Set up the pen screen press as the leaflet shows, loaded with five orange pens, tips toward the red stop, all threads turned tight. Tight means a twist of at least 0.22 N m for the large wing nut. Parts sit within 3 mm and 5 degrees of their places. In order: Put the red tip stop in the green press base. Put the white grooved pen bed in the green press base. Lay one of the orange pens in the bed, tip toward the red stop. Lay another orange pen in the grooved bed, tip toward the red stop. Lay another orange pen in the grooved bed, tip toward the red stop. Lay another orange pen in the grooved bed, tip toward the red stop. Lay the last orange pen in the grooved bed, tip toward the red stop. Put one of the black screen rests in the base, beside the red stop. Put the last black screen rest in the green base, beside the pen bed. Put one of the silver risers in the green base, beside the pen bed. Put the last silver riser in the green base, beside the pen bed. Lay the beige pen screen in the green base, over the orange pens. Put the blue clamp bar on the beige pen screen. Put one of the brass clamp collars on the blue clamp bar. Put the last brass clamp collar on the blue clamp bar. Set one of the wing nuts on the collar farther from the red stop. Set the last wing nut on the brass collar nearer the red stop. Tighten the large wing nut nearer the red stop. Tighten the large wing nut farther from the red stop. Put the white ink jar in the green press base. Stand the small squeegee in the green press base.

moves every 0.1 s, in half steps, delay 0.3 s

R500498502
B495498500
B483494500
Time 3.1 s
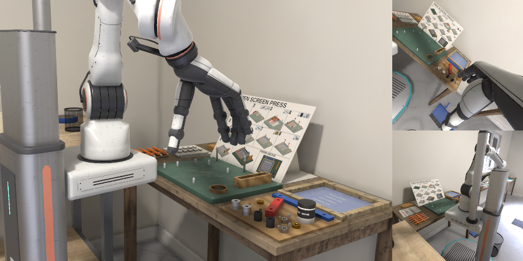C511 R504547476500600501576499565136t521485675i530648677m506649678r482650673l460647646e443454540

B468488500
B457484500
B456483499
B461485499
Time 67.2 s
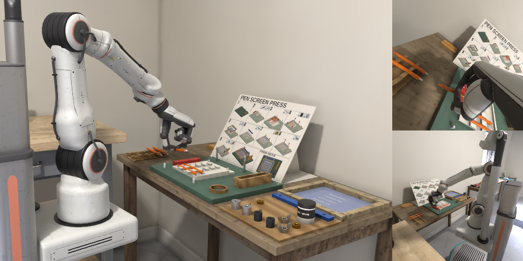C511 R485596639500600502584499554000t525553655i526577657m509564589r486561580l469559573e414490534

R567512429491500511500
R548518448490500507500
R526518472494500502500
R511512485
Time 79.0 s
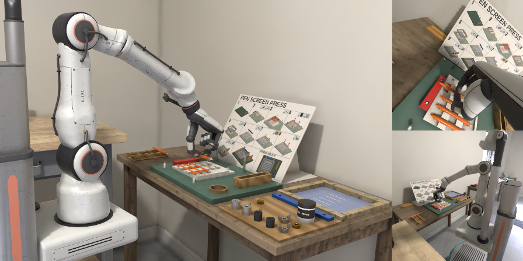C511 R507598624489599494583512554000t525554655i526579657m509564589r486561579l469560572e418489543

hold
Rt500504498i500496498
Ri500497499m500499502r500499501l501499501
Rm500499503r500499502l501499502
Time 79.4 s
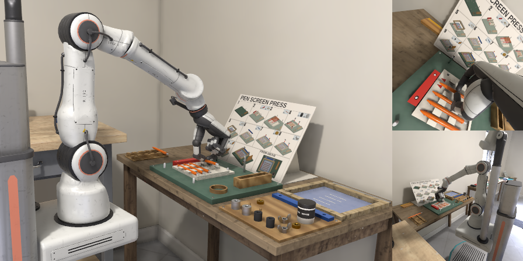C511 R511601620487599492583515554000t525554655i526579657m509564589r486561579l469560572e420489545

R498500500m500499503r500499503
Rt501503499m500500502l501499502
hold
hold
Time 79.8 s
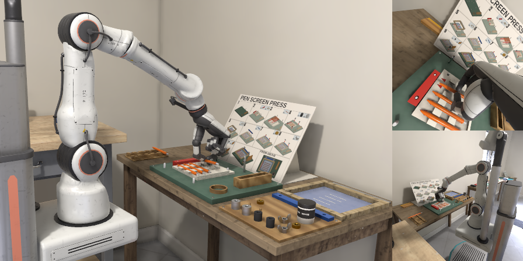C511 R511601620488599492583515554000t524554655i526579657m509563591r486560581l469559573e420489545

R498506498504504504500
R498512498508508505500
R500514496510508505500
R500512496510508505500
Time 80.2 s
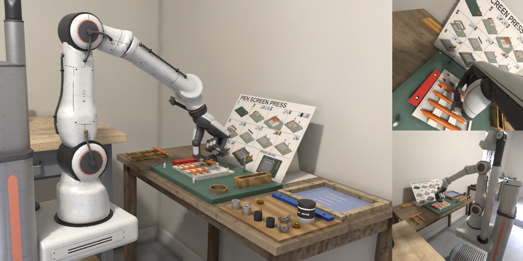C511 R510601620488599492583515554000t525554655i526579657m509563593r486560583l469558575e420489545

R500510496
R500510498
R500508498
R498506498
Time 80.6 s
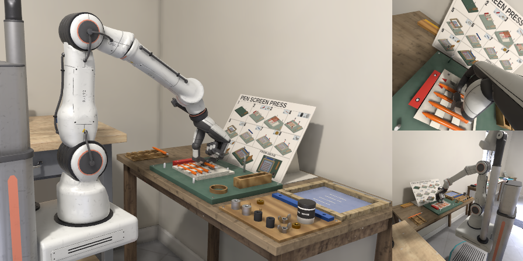C511 R510603620483599499585515550000t525554655i526579657m509563593r486560583l469558575e421489545

hold
R500502500
hold
hold
